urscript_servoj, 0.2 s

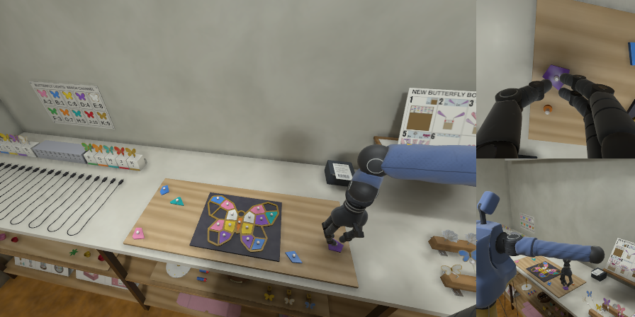R joints 93 84 -115 129 -72 -14 64, 452 -515 56, 0 0 -100, 37 93 0, 13, tips 0 -18 176, 15 17 178, -15 17 178. Torso joints 779. Head -17 38. Camera 136 -35 787, 75 -23 -62, -29 -96 0
servoj([1.6163, 1.4714, -2.0100, 2.2428, -1.2574, -0.2484, 1.1142])
rq_move(234)
set_thumb([0.000, -0.018, 0.176])
set_index([0.015, 0.017, 0.178])
set_middle([-0.015, 0.017, 0.178])
set_torso([0.779])
set_head([-0.2976, 0.6684])

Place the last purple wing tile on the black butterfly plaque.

servoj([1.5945, 1.4656, -2.0170, 2.2315, -1.2292, -0.2648, 1.1028])
rq_move(235)
set_thumb([0.000, -0.019, 0.176])
